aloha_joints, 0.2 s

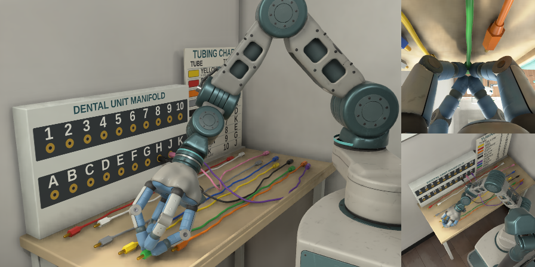R joints 58 -91 36 118 -37 0 -95, 398 265 853, -2 71 -71, -72 48 50, 6, tips 0 -16 156, 15 0 156, 0 9 152, -9 0 152. Torso joints 561. Camera -70 745 1212, 58 -79 -23, -81 -59 -1
[1.014, -1.593, 0.623, 2.053, -0.648, -0.009, -1.657, 0.04, 0.000, -0.016, 0.156, 0.015, 0.000, 0.156, 0.000, 0.009, 0.152, -0.009, 0.000, 0.152, 0.561]

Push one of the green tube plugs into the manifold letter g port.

[1.039, -1.681, 0.473, 2.159, -0.531, -0.085, -1.464, 0.00, 0.000, 0.005, 0.144, -0.018, 0.000, 0.133, 0.000, -0.014, 0.135, 0.014, 0.000, 0.136, 0.561]
